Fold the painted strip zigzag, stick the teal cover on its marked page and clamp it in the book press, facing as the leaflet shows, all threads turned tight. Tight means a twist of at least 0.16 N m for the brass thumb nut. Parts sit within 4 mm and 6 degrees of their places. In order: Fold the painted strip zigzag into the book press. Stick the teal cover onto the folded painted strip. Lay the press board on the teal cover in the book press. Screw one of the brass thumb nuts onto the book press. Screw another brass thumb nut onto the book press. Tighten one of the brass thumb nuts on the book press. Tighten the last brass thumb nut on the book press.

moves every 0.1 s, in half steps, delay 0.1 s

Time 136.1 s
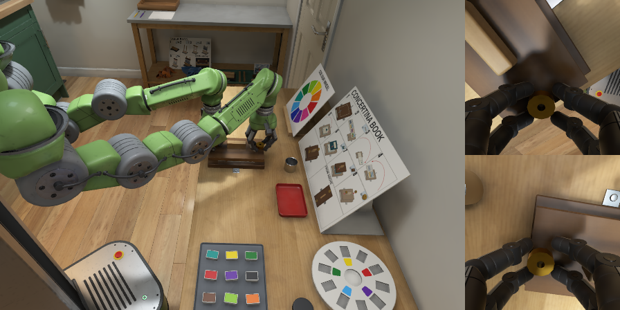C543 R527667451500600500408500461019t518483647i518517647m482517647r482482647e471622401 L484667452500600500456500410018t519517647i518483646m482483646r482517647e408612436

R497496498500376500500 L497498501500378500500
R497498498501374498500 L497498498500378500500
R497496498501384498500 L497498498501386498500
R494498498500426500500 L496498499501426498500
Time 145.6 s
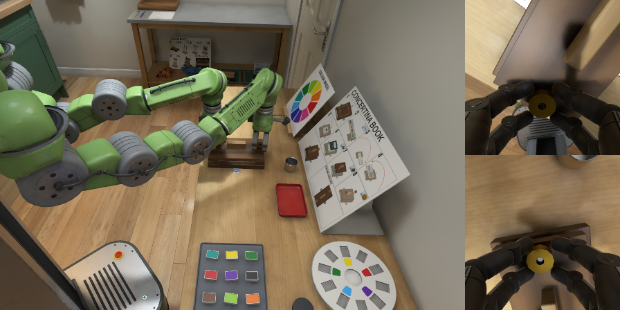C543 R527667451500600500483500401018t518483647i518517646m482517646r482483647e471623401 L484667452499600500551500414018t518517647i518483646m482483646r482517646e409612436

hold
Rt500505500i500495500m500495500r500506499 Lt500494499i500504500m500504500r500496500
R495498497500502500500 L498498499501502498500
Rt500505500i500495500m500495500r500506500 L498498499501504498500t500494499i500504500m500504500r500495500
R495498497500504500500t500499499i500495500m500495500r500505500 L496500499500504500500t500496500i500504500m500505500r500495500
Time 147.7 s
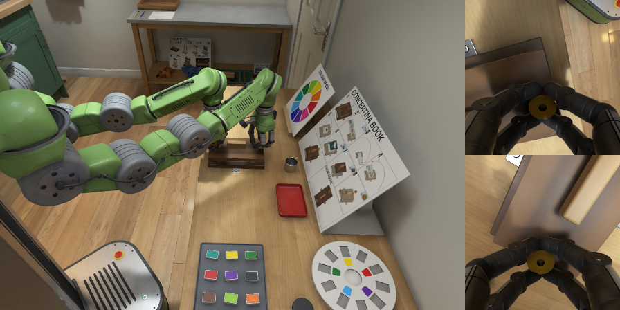C543 R527667452500600501470499595000t519491644i518506646m482507646r482492645e470616400 L484667453500600500413500549001t519509646i518491647m482493646r482507647e410625436

R494496491500616500500 L495498497502614501500
R494496491499616502500m500487494 L495498497500614500500
R494496491499616502500 L495498497499614502500
R493496493498616499500e503506502 L494498498500614500500e503488502
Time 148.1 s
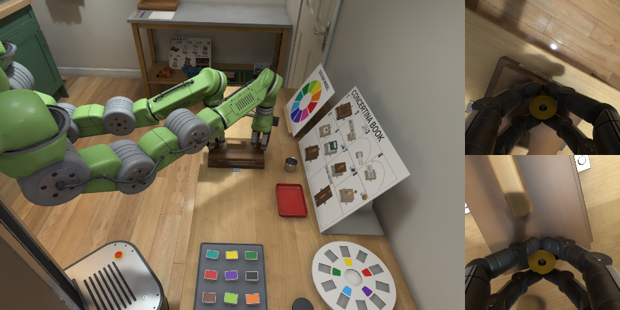C543 R527667452500600501550500586000t519491644i518507646m482507646r482494645e469611400 L484667452500600500476500597001t519509646i518492647m482493646r482507647e412628436

R493496493498616499500i500487494e502510504 L494498498500614500500
R493496493500616500500e502496501 L494498498500614500500e502494501
R493496493500616500500e504492501 L496498499500614500500e505498503
R493496493500616500500e503498502 L496498499500614500500
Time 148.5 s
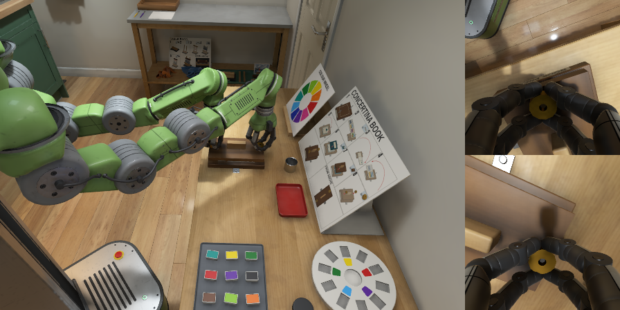C543 R527667452500600500598500521000t519491644i518507646m482507646r482494645e469612400 L484668452500600500555500584001t519509646i518491647m482493646r482507647e411626436

R493496493500616500500e503498502 L496498499500614500500e503498502
R493496493500616500500e503498502 L496498499501614498500
R492496494500616500500e503494502 L496498499501614498500e502496501
R492496494500616500500e503498502 L496498499500612500500
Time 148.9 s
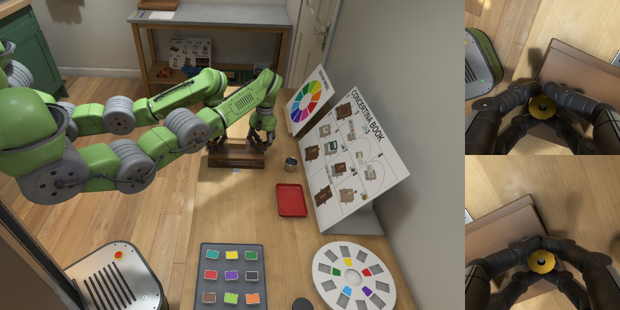C543 R527667452500600500581500441000t520491644i518507646m482506646r482493645e469612400 L484668452500600500599500517001t519509646i518491647m482493646r482507647e411627436

R492496494499612502500 L496498499500610500500
R491496496500600500500 L496498499500600500500
R492496497500562500500 L497498498500562500500
R492496497500524500500 L497498498501524498500
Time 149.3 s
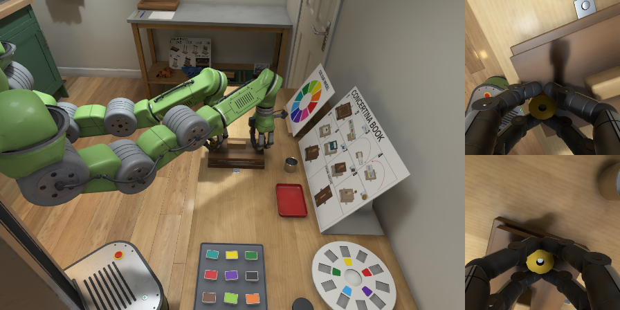C543 R527667451500600500527500404000t520490645i518505646m482505645r482492646e469609400 L484668452499600500588501453001t519509646i518491647m482493646r482506647e412629436

hold
R492496497500500500500
hold
hold
Rt499505498i500489495m500489495 Lt499495498i500510496m500509496r500489495
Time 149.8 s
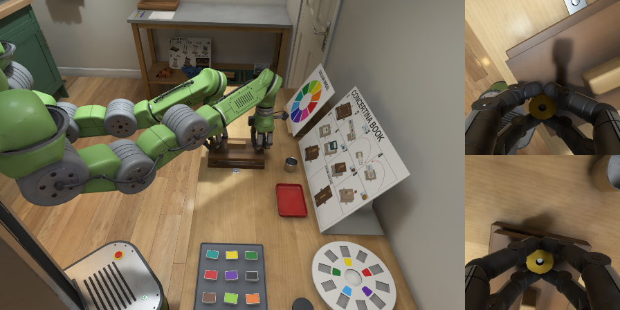C543 R527667451500600500524500403000t520490645i518505646m482505645r482492646e469609400 L484668452500600501587500451001t519509646i518491647m482493646r482506647e412629436

R493496500500496500500t499503499i500494497m500494497r500507497 L496498499500496500500t500498500i500504499m500503499r500496499
R493496500500494500500t499497501i500504500m500504500r500498500 Lt500501500i500499500m500499500r500501500
R494496498500484500500t499494502i500511501m500511501r500492501 L496498499500486500500t500501500i500499500m500499500r500501500
R494496498500444500500t499493502i500512501m500512501r500492501 L496498499500446500500t500502499i500499499m500499499r500502499
R492496497500402500500t499494501i500512501m500512501r500492500 L497498498498404499500t500502500i500498500m500498500r500502500
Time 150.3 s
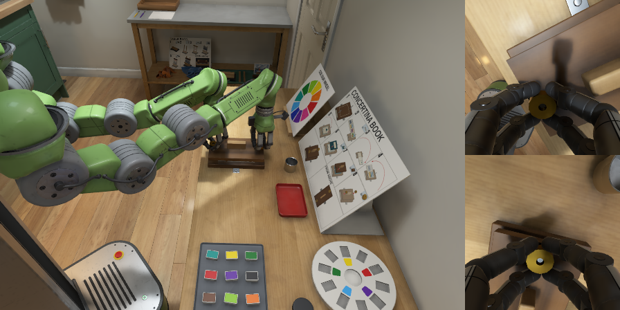C543 R527667451500600500532500405009t519486646i518511646m482511646r482487646e469609400 L484667452499600500591501459005t519511646i518490648m482491647r482508647e412628436

R494498498500380500500t499496500i500506500m500505500r500496500 L497498498501384498500t500506500i500493500m500493500r500507500
R496500499500376500500t499499500i500501500m500501500r500499500 L497498501501378498500t499508500i500491499m500491500r500511499
R497498498500374500500t500501500 L497498501500378500500t499507500i500492499m500494500r500511499
R497498498500376500500i500498500 L497498501500378500500t499502500i500497499r500505499
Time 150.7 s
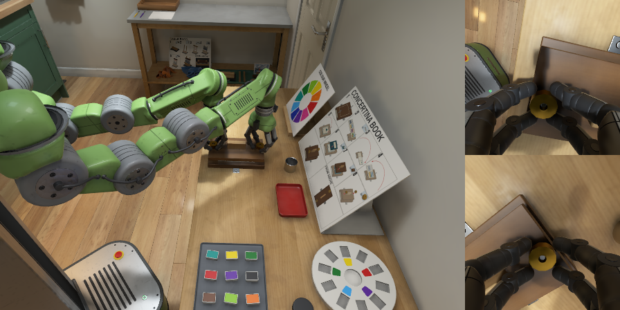C543 R527667451500600500592500462021t518481647i518519647m482518646r482482647e469613400 L484667452500600500592500540019t519518646i518483647m482484646r482516646e410623436

R496498499500376500500m500499500 L497498501500378500500t500498500i500501500r500500501
R496498499498376499500 L497498498501378498500
R496498499500376500500 L496498499501378498500
R497498498500376500500 L496498499500378500500t500500501
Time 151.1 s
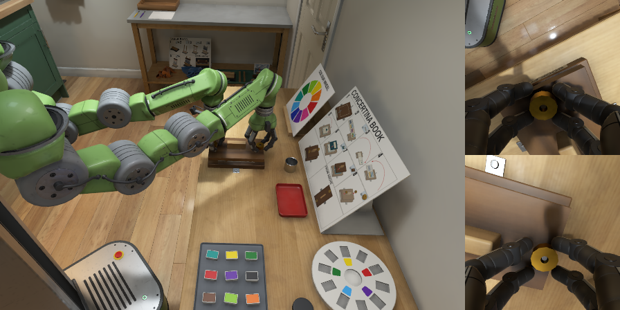C543 R527667451500600500587500549019t518483647i518518647m482517646r482483647e469616400 L484668452500600501528500596019t518517646i518482646m482483646r482518647e409618436

R497498498500376500500 L497498501498380499500
R496498499500376500500 L498498499500378500500
R496496499500376500500 L497498501500378500500
R497498498500374500500 L497496501501378498500
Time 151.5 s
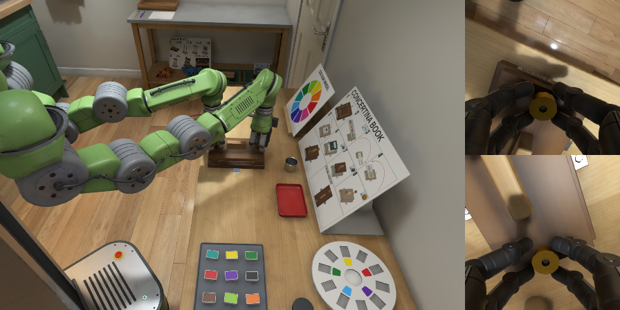C543 R527667451500600500516500599018t518483647i518517647m482517646r482483647e470618401 L484668452499600500443500582018t518517647i518483646m482483646r482518647e409612436

R497498498500376500500 L497498501501380498500
R497498498499376497500 L497498498500378500500
R496496499501376498500 L496498499498378499500
R494498498500376500500 L496498499500378500500
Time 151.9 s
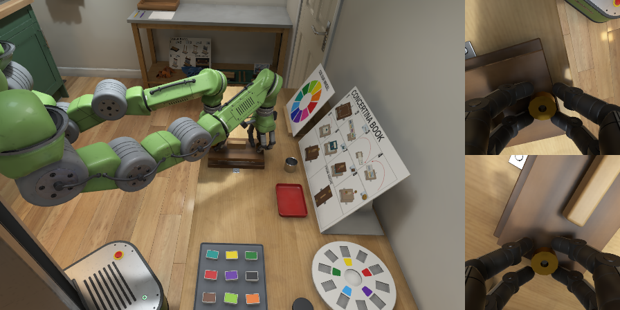C543 R527667451500600500433500574018t518483647i518517647m482517646r482483647e470621401 L484667452500600500400500509018t518517647i518483646m482483646r482518647e408612436

R496496499500376500500 L497500501500378500500
R496500499498376499500 L498498499501378498500
R497498498498376499500 L497498501501378498500
R497496498500374500500 L496498499500378500500
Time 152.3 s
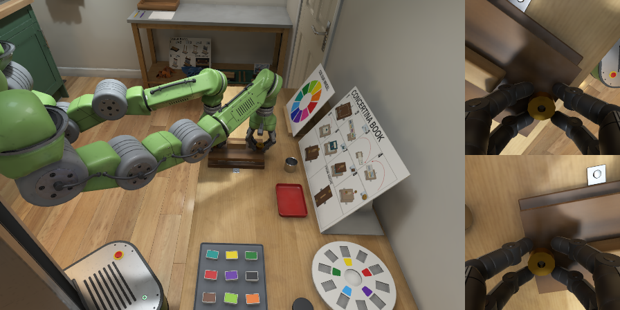C543 R527667451500600500400500494018t518483647i518517647m482517646r482483647e470621401 L484667452500600500429500429018t518517647i518483646m482483646r482518647e408612435

R497496498501374498500 L496498499500378500500
R496498499501376498500 L497498501501378498500
R494500498500376500500 L497498501501378498500
R496496499500384500500 L497500501500386500500
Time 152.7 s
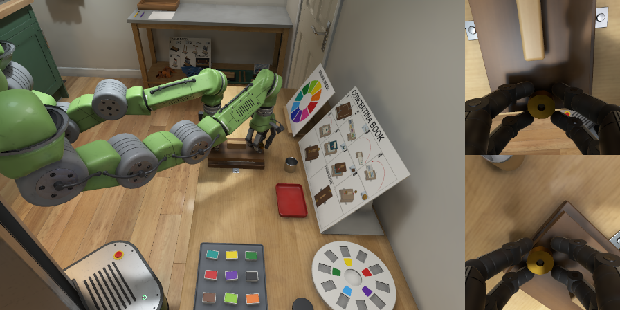C543 R527667451500600500442500418018t518483647i518517647m482517646r482482647e471622401 L484667452500600500509500400018t518517647i518483646m482483646r482518647e408612436

R497498498500426500500 L496498499500426500500
R497496498501470498500 L496498499500470500500
hold
hold
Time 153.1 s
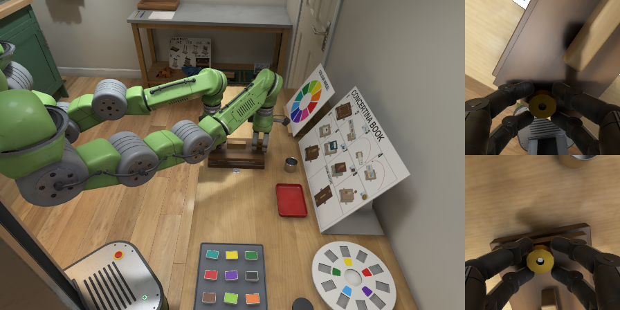C543 R527667451500600501484501401018t518483647i518517647m482517646r482482647e471623401 L484667452499600500551500414018t518517647i518483646m482483646r482518647e409612436

R496498499500502500500t500503500i500497500m500498500r500503500 L498498499501502498500t500497499i500502500m500502500r500496499
R496500499500504500500t500505500i500495500m500495500r500505500 Lt500494499i500504500m500504500r500494499
Rt500505500i500495500r500505500 L497500501500504500500t500495500i500504500m500504500r500494500
R495498497498504499500t500501500i500495500m500495500r500506500 Lt500496500i500504500m500504500r500495500
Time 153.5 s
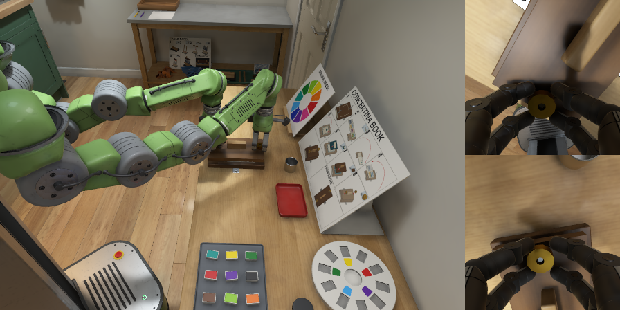C543 R527667452500600501482501402012t518486647i518514647m482514647r482486647e471623401 L484667452500600500551500414012t518513646i518485646m482485646r482514646e408612436

R495498497498506499500t500499500i500495500m500495500r500506500 L496498499500506500500t500496500i500505500m500504500r500495500
R495498497500514500500i500495500m500495500r500506500 L497498498500514500500t500501500i500505500m500504500r500495500
R495498497500550500500i500499499m500495500r500507499 L497498498500552500500t500501500i500505500m500505500r500494500
R497498498500590500500i500500499m500495500r500507499 L496498499500590500500i500506500m500505500r500494500
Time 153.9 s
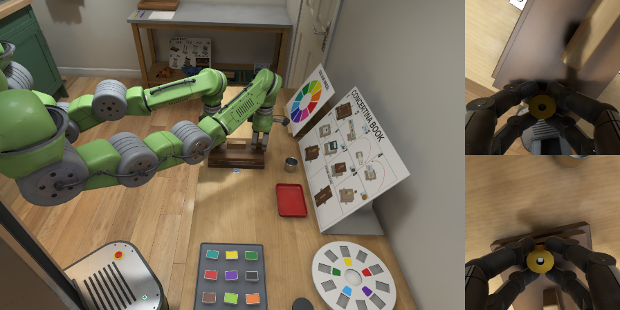C543 R527667451500600500473500404009t518485647i518510647m482509647r482490648e470623401 L484667452500600500542500409008t519512647i518488647m482489647r482509647e409613436

R497498498500612500500t500504499i500496499m500497499r500505498 L497498501500610500500t500498499i500504498m500502499r500496498
R498498496500616500500t500508497i500490497m500494497r500507497 L498500499500616500500t500494498i500509496m500506497r500492496
R498498496500616500500t500511496i500485494m500489494r500511494 L498500499500618500500t500491496i500514493m500511494r500487493
R498496496500618500500t500510496m500488494r500512494 L497498498500616500500t500491496i500515493m500511494r500486493
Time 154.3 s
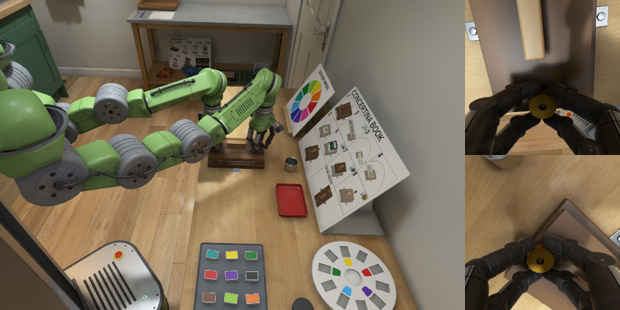C543 R527667452500600500413500450005t519487647i518508646m482506646r482493647e470621401 L484668453500600501465501406005t519511646i518489647m482492646r482507647e409617436

R499496494500618500500r500513493 L497498498499616502500
R497496493500616500500r500512494 L497496498499616502500
R498496492500616500500 L497496498500616500500
R498494492500616500500 L497496498500616500500
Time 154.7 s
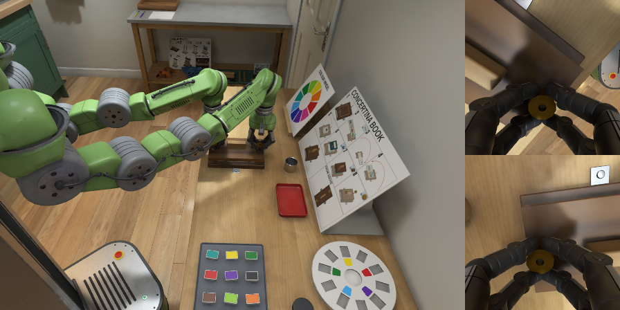C543 R527668452500600500405500531002t519489646i518507646m482504645r482495646e470619401 L484668453500600500407500463003t519509645i518490646m482493645r482507646e410621436

R497494491500616500500 L497496498500616500500
R495496489500614500500 L495496497500612500500
R495496489500592500500 L495496497500590500500
R494496491498570499500 L495496497500570500500
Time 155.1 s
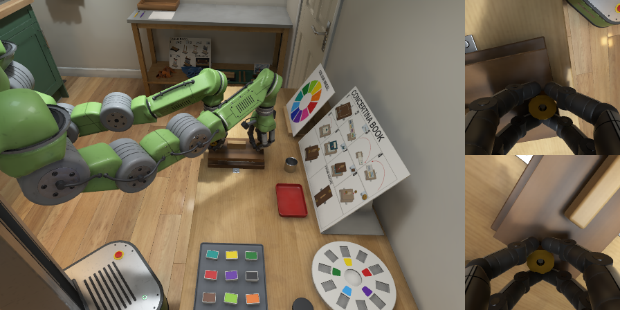C543 R527668452499600501457499590002t519490646i518507646m482505645r482496645e470615400 L484668453500600500409500542003t519509645i518490646m482493645r482507646e410624436

R492496490498558499500 L495496497500558500500
R492496490500556500500 L495496497500554500500t499494498i500512495m500508497r500489495
R492496490500556500500 L495496497500554500500t499495498i500510495m500507497r500490495
R491496492498556499500 L495496497500556500500t499496499i500510496r500491496
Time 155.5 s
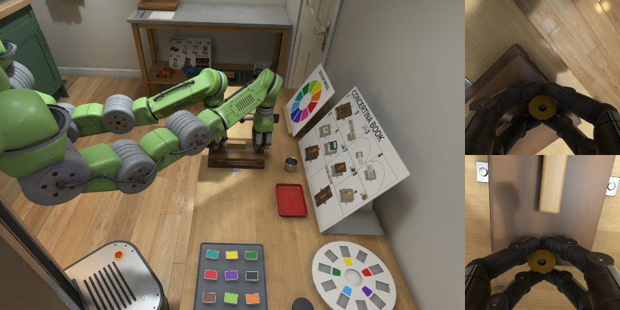C543 R528668452500600501499499600002t519491645i518509646m482506646r482497645e469613400 L484668453500600500434500575003t519509645i518490646m482493645r482507646e411626436

R493496493498554499500 L495496497500556500500t499495498i500511495m500508497r500489495
R493496493500554500500 L495496497500554500500i500510496m500507497r500490496
R493496493500554500500 L494496498501554498500i500511496m500508497r500489495
R492496494500556500500e505516503 L495496497501554498500t500493497i500512495m500509496r500488494e499490502
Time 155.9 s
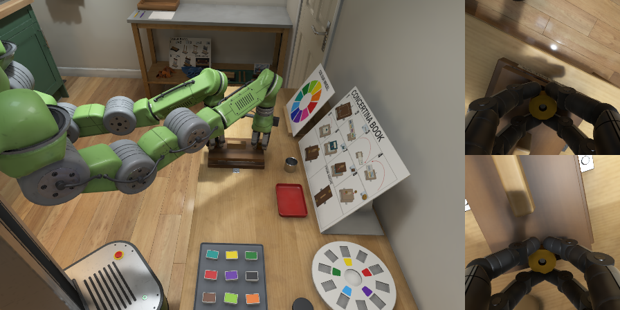C543 R528668452500600501538499593002t519491645i518509646m482506646r482498645e469610400 L484668453500600500469500595003t519509646i518490646m482493645r482507647e411628436

R492496494500556500500e504518505 L494498498500554500500t500494497i500511495m500508496
R492496494500554500500t499506498i500485494m500487494e502502504 L494496498500552500500t500493497i500512494m500509496e502488504
R492496494498540499500e502492504 L494496498500540500500i500513494m500510496r500487494
R492494494498528499500 L494496498500526500500
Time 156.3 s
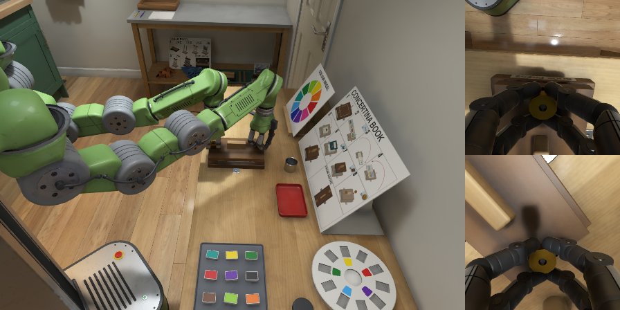C543 R527668452500600501570500572001t519490646i518507646m482509647r482499644e469612400 L484668452500600500507500600002t519509645i518491646m482493645r482507646e411626436

R492496494498520499500 L494496498500520500500
R492496494500520500500 L494496498500518500500
R492496494500520500500 L494496498500518500500
R492496494498520499500 L494496498500518500500
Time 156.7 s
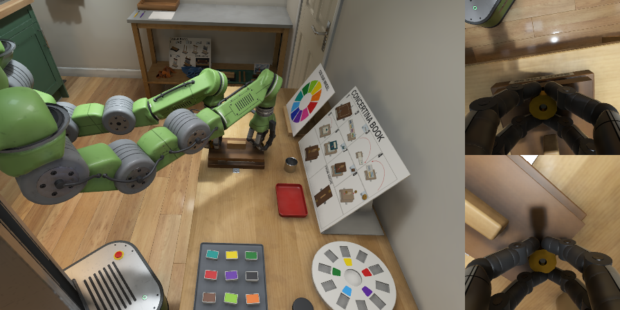C543 R527668452500600501579500561001t518490646i518507646m482510647r482499644e469612400 L484668452500600500522500598002t519509645i518491646m482494645r482507646e411626436

R492496494498518499500 L494496498501518498500
R493496496498518499500 L496496499501516498500
R493494496498520499500 L496496499500516500500t499495498i500511495m500507496r500489495
R493494496498520499500e504500505 L496496499500518500500t499496498i500509496m500506497r500490495
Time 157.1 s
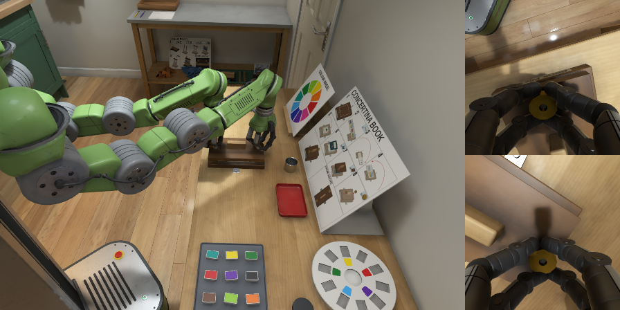C543 R527668452500600501586500550000t518490646i518506646m482510647r482499644e469611400 L484668452500600500534500594002t519509645i518491646m482494645r482507646e411627436

R493496496500520500500e503506502 L494496501500518500500m500505497r500491496e501490503
R494494494500522500500t500507497m500483493r500508496e505506503 L494496498500520500500r500490496
R494494494500534500500 L494496498500534500500t499495498i500511495m500507497r500488495
R494494494498546499500 L494496498500546500500t499494498i500513494m500509496r500487494e503498502
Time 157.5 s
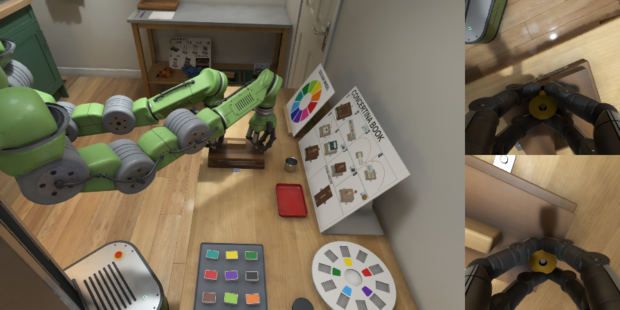C543 R527668452500600501593500537000t519491646i518503645m482510647r482500644e469612400 L484668452500600500548500588003t519509645i518490646m482494645r482508646e411627436

R494494494498542499500e505494503 L496496499500540500500r500486494
R492496497503484499500e503504502 L494496498501484498500t499495498
R492496497503470499500e504506501 L494496498e505504503
R495496497 L496496499500484500500
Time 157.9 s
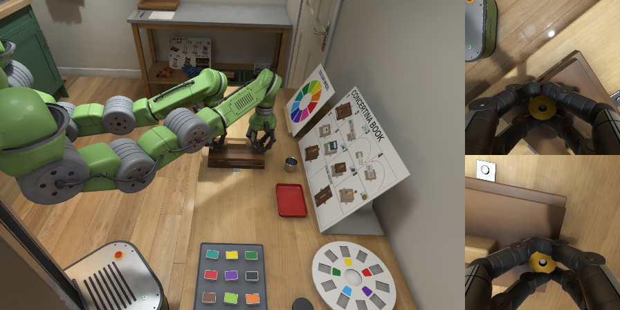C543 R527668452500600500595500531000t519492645i518501645m482511648r482501644e469612400 L484668452500600500554500584001t519508645i518491646m482494645r482507646e411626436

hold
R495496497502502501500
R494498498500500500500
hold
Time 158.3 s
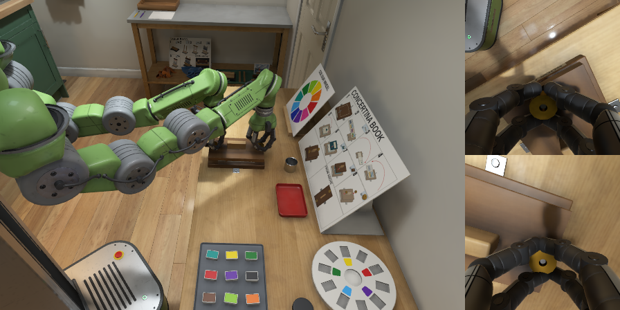C543 R527668452500600500595500532000t519493645i518502645m482511648r482501643e469612400 L484668452500600500553500585001t519508645i518491646m482494645r482506646e411627436

hold
hold
R495496497502496501500 L493496500500512500500i500511496m500507497r500489495
R493496496502494501500t499499500i500501499m500491496r500498500 L492496502500528500500t499496498i500509496m500506497r500491495e499494504
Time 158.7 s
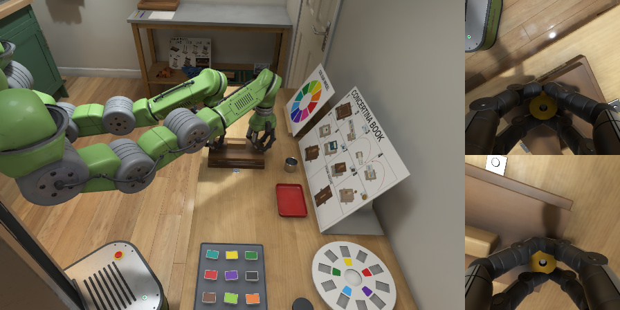C543 R527668452500600500594500533000t519493645i518502645m482511648r482501643e469612400 L484668452500600500553500584001t519508645i518491646m482494645r482506646e411627436

R493496496502496501500t499489501i500514501m500505498r500484502 L492496502500542500500t499495498i500510496m500507497r500490495
Rt499484501i500522502m500513499r500476503 L492496502500550500500t499495498i500512495m500508496r500487494
Rt500484502i500523503r500473504 L492496502500556500500t499494497i500515494m500509496r500485493
Rt500490501i500526504r500469506 L493494503500556500500t499494497i500515493m500508496r500484493
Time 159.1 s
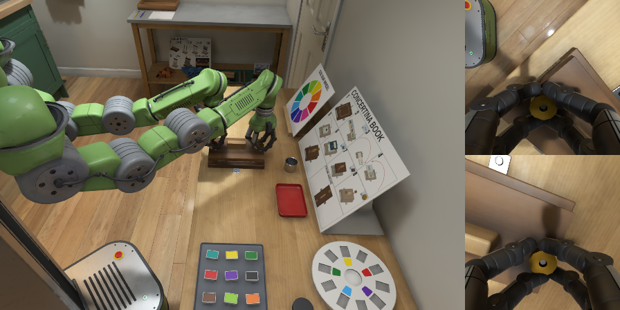C543 R527669452499600500593500536007t518482645i518505642m482518646r482500641e469612400 L484668452500600500576500565000t520506645i518491646m482497644r482507646e411627436

Rt500493501i500528505r500465507 L493494503501556498500
Rt500498500i500514502r500482503 L494494501501558498500
Rt500502500i500499500r500501500 L494494501500558500500i500515493m500506497r500483492
Rt500503500i500493500r500508500 L494496501500556500500
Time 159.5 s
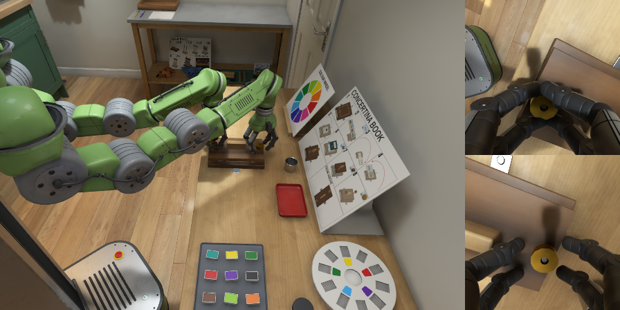C543 R527668451500600501593500536041t518474646i518531647m482523647r482468647e469612400 L484668452500600500595500530000t521503643i518491646m482500643r482509647e412629436

Rr500508499 L494496501500544500500
L494496501500530500500
L496496502500522500500
L499496502500520500500
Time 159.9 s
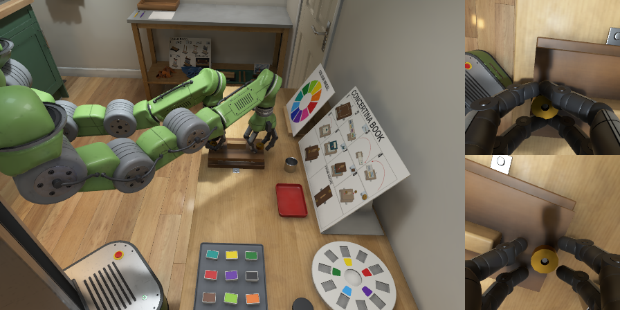C543 R527668452500600501593500536031t518477646i518524647m482523647r482476646e469611400 L483668452500600500600500504000t521503643i518492646m482500643r482508647e412630437

L497496501500520500500
L497496501501520498500
L497496501501520498500
L497496501500520500500
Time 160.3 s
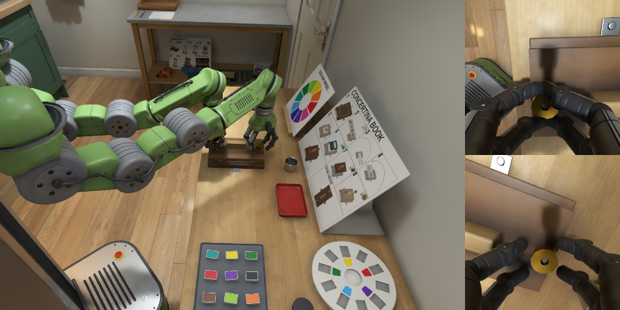C543 R527668452500600501593500536031t518477646i518523647m482523647r482477646e469611400 L483668452500600500600500491000t521501642i518491646m482501643r482508647e412631437

L497496501500522500500
L496498499500496500500
hold
hold
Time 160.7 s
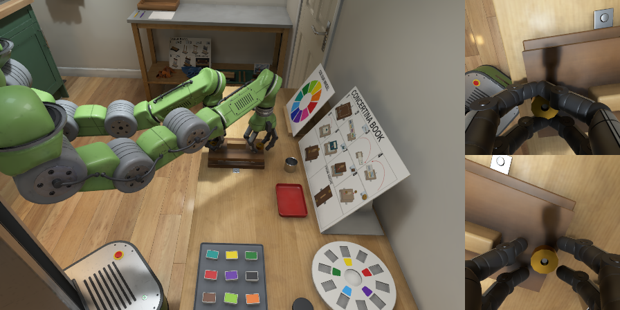C543 R527668452500600500593500536031t518477646i518523647m482523647r482477646e469611400 L483668452500600499599500488000t521501642i518491646m482501643r482508647e412630437

hold
hold
L498498499501516498500
L500496500503530499500
L498496499502544501500
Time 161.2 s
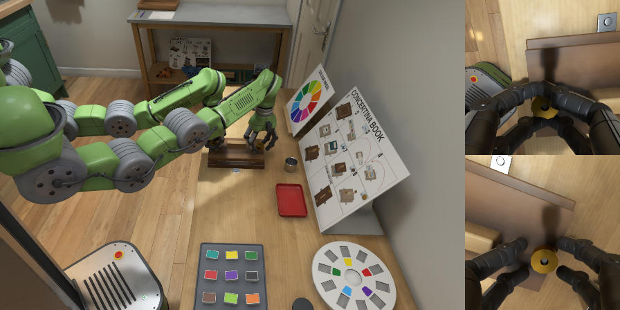C543 R527668452500600500593500536031t518477646i518523647m482523647r482477646e469612400 L484668452501600500598499483000t521500642i518490646m482502643r482509647e412631437

L498496499500552500500
L498496499500544500500
L498496499502530501500t496502502i500519492m500504498r500479491
L498498499502524501500
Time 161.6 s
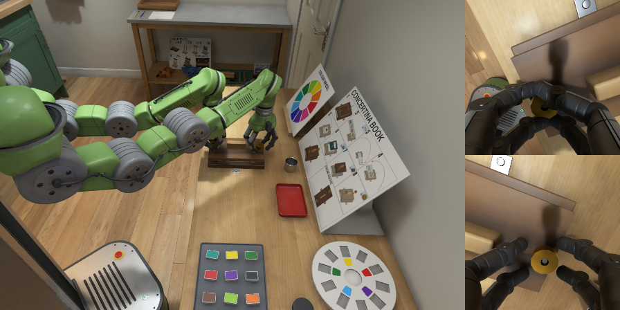C543 R527668452500600500593500536031t518477646i518523647m482523647r482477646e469611400 L483668453500600500590500456000t522497640i518489647m482503642r482511648e413631437

L498498499500522500500
L498498499500522500500
L498498499500522500500
L498500499500530500500t497502502i500521492m500504498r500476490
